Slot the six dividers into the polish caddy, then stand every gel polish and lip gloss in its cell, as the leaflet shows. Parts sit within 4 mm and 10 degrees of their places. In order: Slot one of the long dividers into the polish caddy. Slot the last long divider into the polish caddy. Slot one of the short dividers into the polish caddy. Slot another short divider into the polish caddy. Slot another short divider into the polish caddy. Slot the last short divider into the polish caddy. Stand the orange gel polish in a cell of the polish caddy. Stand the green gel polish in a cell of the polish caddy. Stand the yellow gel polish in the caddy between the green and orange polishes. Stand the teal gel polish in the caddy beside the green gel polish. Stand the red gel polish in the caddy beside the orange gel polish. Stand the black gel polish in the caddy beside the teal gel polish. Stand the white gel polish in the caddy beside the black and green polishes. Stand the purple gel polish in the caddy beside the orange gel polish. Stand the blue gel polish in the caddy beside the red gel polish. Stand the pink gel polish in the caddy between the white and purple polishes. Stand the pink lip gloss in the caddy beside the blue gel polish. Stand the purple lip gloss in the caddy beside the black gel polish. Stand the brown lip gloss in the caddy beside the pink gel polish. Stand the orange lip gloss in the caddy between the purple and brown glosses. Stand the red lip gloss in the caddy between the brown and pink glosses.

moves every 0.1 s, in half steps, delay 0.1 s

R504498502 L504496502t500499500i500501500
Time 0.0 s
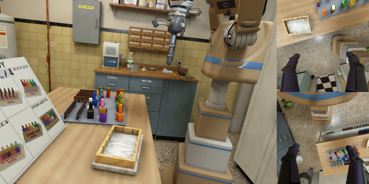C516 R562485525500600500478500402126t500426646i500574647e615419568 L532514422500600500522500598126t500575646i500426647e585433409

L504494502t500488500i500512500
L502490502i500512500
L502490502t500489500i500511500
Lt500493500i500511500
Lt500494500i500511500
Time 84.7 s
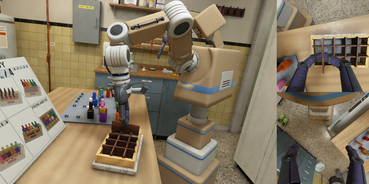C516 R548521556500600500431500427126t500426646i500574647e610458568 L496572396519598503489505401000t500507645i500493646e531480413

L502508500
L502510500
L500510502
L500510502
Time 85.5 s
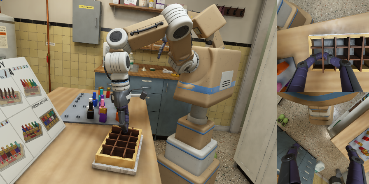C516 R548521556500600500431500427126t500426646i500574647e610458568 L496577396519598503489505401000t500507645i500493646e530482412

L502510502
hold
L504502500
hold
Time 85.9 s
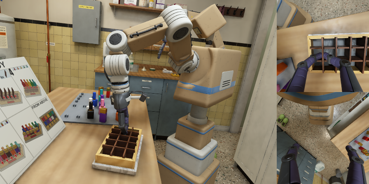C516 R548521556500600500431500427126t500426646i500574647e610458568 L496578396519598503489505401000t500507645i500493646e530483412

hold
Lt500487493i500522488
L502500500t500497499i500506498
L502496500t500502500i500499500
L504490502t500503500i500497500
L504470504t500503500i500497500
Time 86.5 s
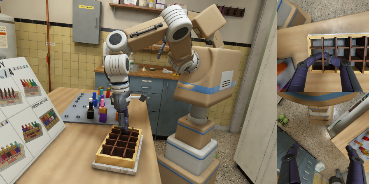C516 R548521556500600500431500427126t500426646i500574647e610458568 L496578396519598503489505401001t500509645i500492646e530483412

L502448510500498502500
L499434538500494506500i500497500
L491432568500488510500t500501500i500497500
L487442592498484512500t500502501
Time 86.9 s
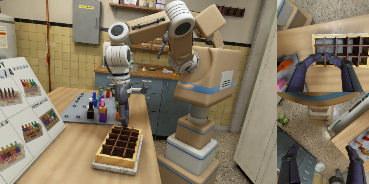C516 R548521556500600500431500427126t500426646i500574647e610457568 L495568401516599503491504400006t500512645i500489646e535476414

L485456604498482512500
L483470608498482512500t500502501
L483478608498482514500i500499500
L485486598498484512500
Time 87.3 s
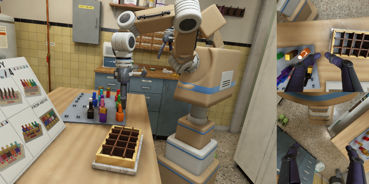C516 R548521556500600500431500427126t500426646i500574647e610458568 L491560421507600501503501400010t500514646i500487646e539475414

L489496582500486510500
L493508556502490506500
L496514534502494504500
L500510516
